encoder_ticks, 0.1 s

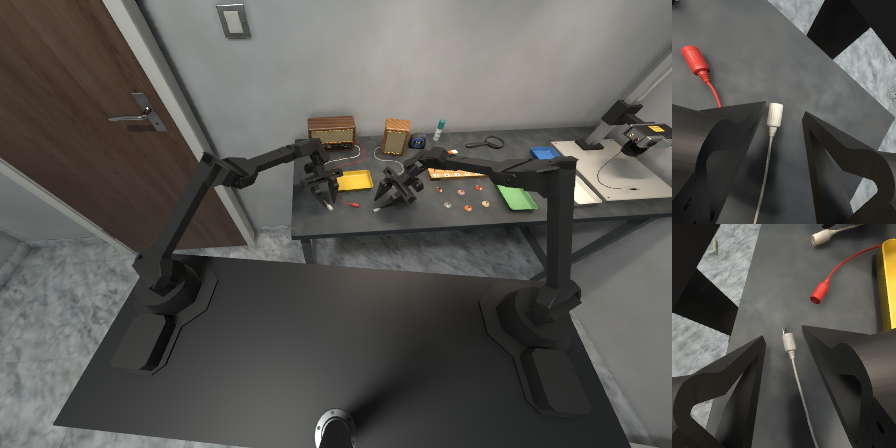R joints 30 39 82 47 66 67, 426 -105 51, -30 59 -75, 87 49 4, 36. L joints 36 55 49 29 91 67, 423 80 38, -48 -26 -84, -55 83 6, 36. Camera -135 6 696, 58 5 -82, 8 -100 0
2387,2488,2981,2578,2795,2813,36,2461,2673,2609,2382,3083,2815,36

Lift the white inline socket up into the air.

2387,2507,2981,2581,2785,2797,36,2461,2676,2616,2384,3060,2826,36
